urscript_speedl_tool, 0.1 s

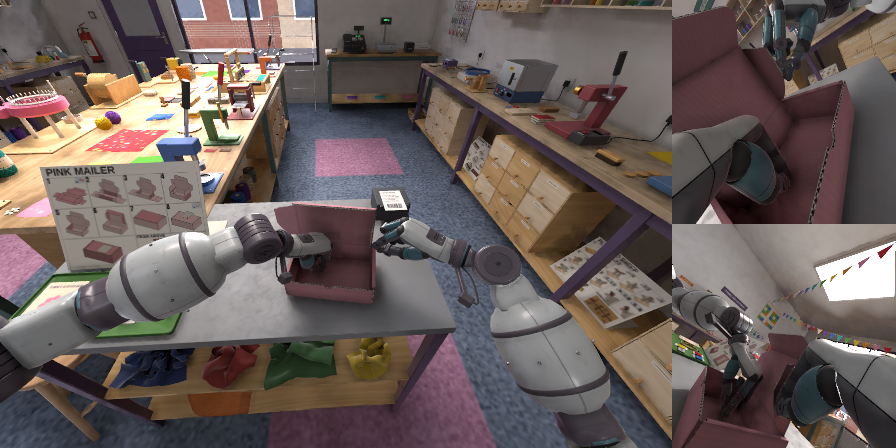R 114 473 445, -64 65 40, -55 -76 35, 0, tips 20 50 153, 25 64 155, 9 54 88. L -50 582 459, 6 99 13, -78 13 -61, 0, tips 18 -54 151, 26 -64 155, 9 -56 79. Base. Head 0 42. Camera 605, 0 67 75, 100 0 0

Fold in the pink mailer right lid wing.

speedl(in_tool([0.010, 0.048, 0.053, -0.26, -0.40, 0.34]), a=5) # right
rq_move(254) # right
set_thumb([0.000, 0.000, 0.000]) # right
set_index([0.001, 0.014, -0.002]) # right
set_middle([0.000, 0.000, -0.012]) # right
speedl(in_tool([0.000, 0.000, 0.000, 0.00, 0.00, 0.00]), a=5) # left
rq_move(255) # left
set_thumb([0.000, 0.000, 0.000]) # left
set_index([0.000, 0.000, 0.000]) # left
set_middle([0.000, 0.000, 0.000]) # left
set_base([0.000, 0.000, 0.00])
set_head([0.00, 0.00])
